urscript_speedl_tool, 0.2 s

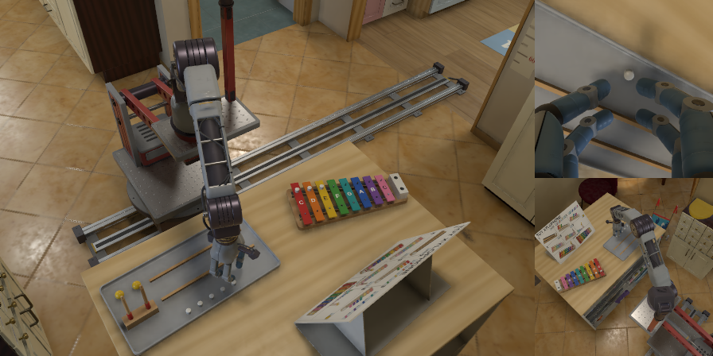R -77 1135 679, 1 100 0, -42 0 -91, 24, tips 18 -20 146, 18 20 146, -18 20 146, -18 -20 147. Base. Camera 1204, 2 75 66, 100 -2 0

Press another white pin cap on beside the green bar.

speedl(in_tool([-0.008, 0.032, 0.017, 0.01, -0.04, 0.06]), a=5)
rq_move(204)
set_thumb([0.000, 0.000, 0.000])
set_index([0.000, 0.000, 0.000])
set_middle([0.000, 0.000, 0.000])
set_ring([0.000, 0.000, 0.000])
set_base([0.000, 0.000, 0.00])
